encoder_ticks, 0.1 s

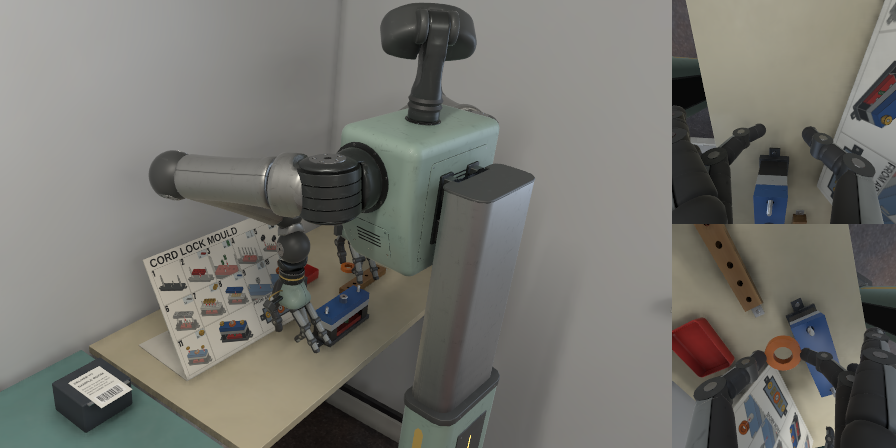R joints 87 46 -114 130 -71 -18 5, 354 -198 150, 0 0 -100, -97 24 0, 38, tips 0 -30 145, 23 92 138, 0 26 147, -23 83 142. L joints 82 18 -122 125 -65 -25 18, 295 86 93, 0 0 -100, 100 9 0, 42, tips 0 30 145, 23 -102 129, 0 -29 147, -23 -100 131. Torso joints 867. Base. Camera -600 1012 1018, 58 -69 -44, -74 -67 8
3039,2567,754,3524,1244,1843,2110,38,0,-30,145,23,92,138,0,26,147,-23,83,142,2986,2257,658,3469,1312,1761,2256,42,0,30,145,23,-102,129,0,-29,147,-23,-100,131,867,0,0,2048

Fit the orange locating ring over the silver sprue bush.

3057,2460,746,3575,1232,1842,2268,23,0,-25,144,23,91,139,0,18,145,-23,83,142,2988,2258,659,3472,1311,1762,2258,42,0,31,145,23,-102,130,0,-29,147,-23,-103,128,865,0,0,2048
